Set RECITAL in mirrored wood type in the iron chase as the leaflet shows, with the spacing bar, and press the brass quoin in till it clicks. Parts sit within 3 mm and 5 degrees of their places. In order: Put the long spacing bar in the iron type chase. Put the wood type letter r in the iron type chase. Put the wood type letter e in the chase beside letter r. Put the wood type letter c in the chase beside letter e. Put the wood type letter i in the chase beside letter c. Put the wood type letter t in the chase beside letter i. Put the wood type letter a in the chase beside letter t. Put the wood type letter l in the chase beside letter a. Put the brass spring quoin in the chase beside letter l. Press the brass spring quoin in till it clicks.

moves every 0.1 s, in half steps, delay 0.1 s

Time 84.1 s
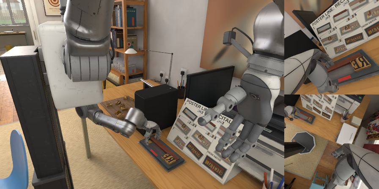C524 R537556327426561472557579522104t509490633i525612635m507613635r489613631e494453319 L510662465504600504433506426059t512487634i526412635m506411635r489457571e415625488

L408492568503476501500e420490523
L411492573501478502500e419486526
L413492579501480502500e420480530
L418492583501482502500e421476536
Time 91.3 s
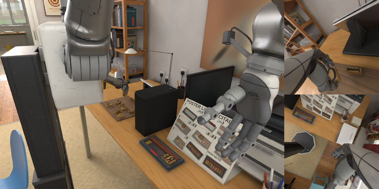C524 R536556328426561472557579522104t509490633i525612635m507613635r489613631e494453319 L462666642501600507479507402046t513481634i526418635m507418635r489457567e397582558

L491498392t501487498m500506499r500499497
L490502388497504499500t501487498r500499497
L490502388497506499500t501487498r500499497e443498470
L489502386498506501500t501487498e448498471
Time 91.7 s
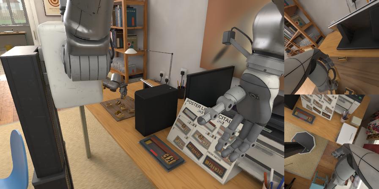C524 R536556328426561472557579522104t509490633i525612635m507613635r489613631e495453319 L460664619502600507477507403046t513481634i525418635m507418635r489456563e382582551

L490504388498506501500t501487498r500499498e455502470
L493504388497506499500t501487498e460506466
L494504387497506499500t501487498r500498499e463508464
L497502388498508501500t501487498e470510464
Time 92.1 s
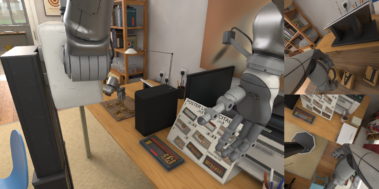C524 R537556328426561472557579522104t509490633i525612635m507613635r489613631e495453319 L458664593502600507472507404046t513481634i525418635m507418635r489455561e370584542

L500502388498508501500t501487498e475514464
L502504387497508499500t501487498e476516463
L503504386499508498500t501487498e481518462
L506504387500510500500t501487498
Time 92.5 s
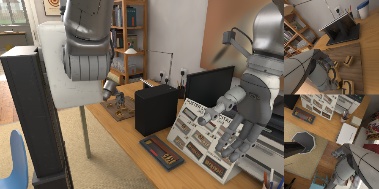C524 R537556328426561472557579522104t509490633i525612635m507613635r489613631e495453319 L458664569502600506467507406046t513481634i525418635m507418635r489453560e365588533

L507504389498512501500t501487498
L511502391498512501500t501487498e495524463
L514502392497512499500t501487498e501526464
L518502391497512499500t501487498e506530461
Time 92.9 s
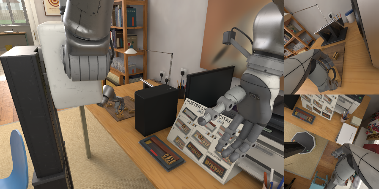C524 R537556328426561472557579522104t509490633i525612635m507613635r489613631e495453319 L461663546502600506459507409046t513481634i525418635m507418635r489453560e364594524

L522502393500514500500t501487498e510534460
L527502393500516500500t501487498e517534460
L530504395497516499500t501487498e523536462
L534502397497516499500t501487498e530538462
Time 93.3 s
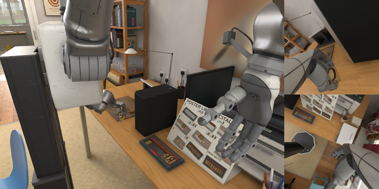C524 R537556328426561472557579522104t509490633i525612635m507613635r489613631e495453319 L466663522503600506450507414046t513481634i525418635m507418635r489453560e367602515

L540502399498516501500t501487498e536540460
L545502403500518500500t501487498e545540462
L550504407499518498500t501487498e548540464
L556504410497518499500t501487498e556540465
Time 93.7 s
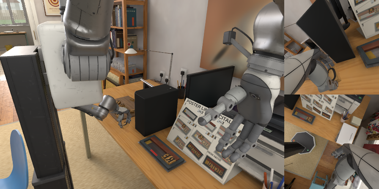C524 R537556328426561472557579522104t509490633i525612635m507613635r489613631e495453319 L475663501504600506439507421046t513481634i525418635m507418635r489453560e376611506

L563502412498518501500t501487498e566538465
L568502416497520499500t501487498e571536466
L573504420497520499500t501487498e576534466
L577504427497518499500t501487498e582532469
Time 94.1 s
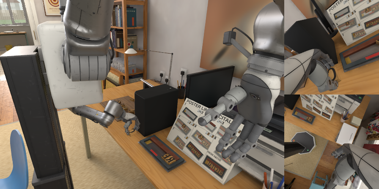C524 R537556327426561472557579522104t509490633i525612635m507613635r489613631e495453319 L489664482504600505429506430046t513481634i525418635m507418635r489453560e391619498

L583502433499516498500t501487498e588528470
L587502440499516498500t501487498e592522470
L589504443497514499500t501487498e594516469
L593506448497512499500t501487498e595512470
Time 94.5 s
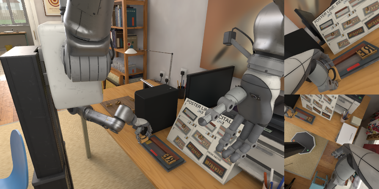C524 R537556327426561472557579522104t509490633i525612635m507613635r489613631e495453319 L508664467505600504421506439046t513481634i525418635m507418635r489453560e411624491

L591508454499512498500t501487498e594506473
L580520461499510498500t501487498e580502477
L562534470499506498500t501487498e562498482
L534538486t501487498
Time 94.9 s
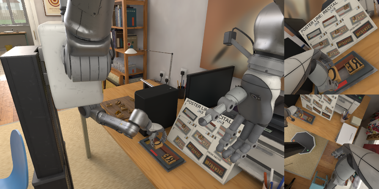C524 R537556327426561472557579522104t509490633i525612635m507613635r489613631e494453319 L526667458505600504417506445046t513481634i525418635m507418635r489453560e428625486

L511534495499502498500t501487498
L499522503t501487498
L498510504t501487498
Lt501487498
